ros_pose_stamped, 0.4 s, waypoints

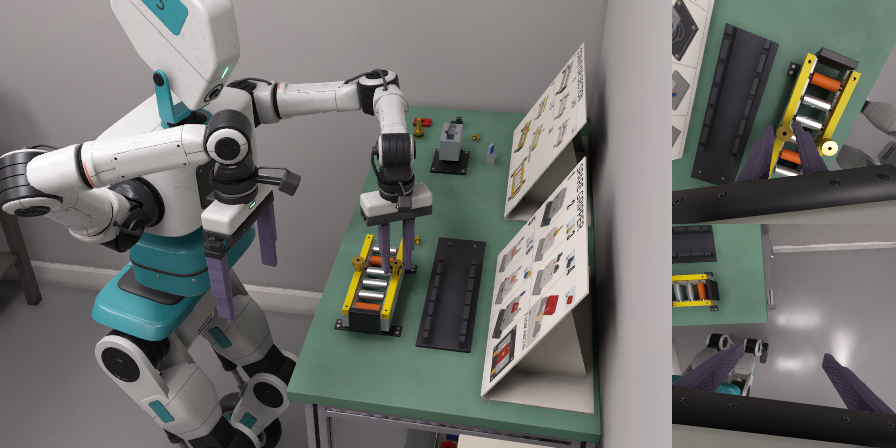R 381 -336 1145, 0 0 -100, 0 -100 0, 128. L 484 42 940, 0 0 -100, -78 -63 0, 32. Base. Camera 948 -1203 1956, -35 74 -57, 92 40 -5
right_pose: {position: {x: 0.3809, y: -0.3364, z: 1.1453}, orientation: {x: -1.000, y: 0.000, z: 0.000, w: 0.000}}
right_gripper: {position: 0.1280}
left_pose: {position: {x: 0.4844, y: 0.0419, z: 0.9395}, orientation: {x: 0.903, y: -0.429, z: 0.000, w: 0.001}}
left_gripper: {position: 0.0325}
base: {forward: 0.0000, left: 0.0000, turn_left: 0.000}

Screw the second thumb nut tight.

right_pose: {position: {x: 0.3809, y: -0.3365, z: 1.1453}, orientation: {x: -1.000, y: 0.000, z: 0.000, w: 0.000}}
left_pose: {position: {x: 0.4842, y: 0.0418, z: 0.9394}, orientation: {x: 0.983, y: -0.185, z: -0.002, w: 0.000}}
